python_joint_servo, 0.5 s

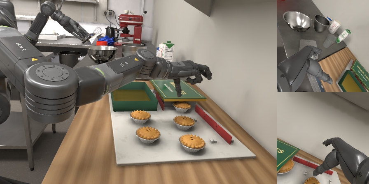R joints 43 66 -43 102 10 -42 78, 607 -409 166, 64 1 -77, 73 -30 61, 96, tips 15 -12 123, 23 106 124, 6 106 125, -10 40 66, -21 39 60. L joints 19 55 23 133 65 -94 101, 411 321 276, 47 -70 -54, -67 -68 29, 96, tips 15 12 123, 21 -106 124, 4 -106 125, -13 -107 122, -28 -104 102. Torso joints 317. Base. Camera 78 -942 375, 47 82 -33, 88 -48 7
right.servo_j([0.756, 1.149, -0.750, 1.780, 0.181, -0.737, 1.356])
right.gripper.move(0.096)
right.move_thumb(0.015, -0.012, 0.123)
right.move_index(0.023, 0.106, 0.124)
right.move_middle(0.006, 0.106, 0.125)
right.move_ring(-0.010, 0.040, 0.066)
right.move_little(-0.021, 0.039, 0.060)
left.servo_j([0.328, 0.952, 0.396, 2.327, 1.142, -1.637, 1.767])
left.gripper.move(0.096)
left.move_thumb(0.015, 0.012, 0.123)
left.move_index(0.021, -0.106, 0.124)
left.move_middle(0.004, -0.106, 0.125)
left.move_ring(-0.013, -0.107, 0.122)
left.move_little(-0.028, -0.104, 0.102)
torso.move(0.317)
base.move(0.000, 0.000, 0.000)

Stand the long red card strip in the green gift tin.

right.servo_j([0.775, 1.164, -0.809, 1.759, 0.101, -0.697, 1.376])
right.move_ring(-0.011, 0.040, 0.066)
right.move_little(-0.021, 0.038, 0.060)
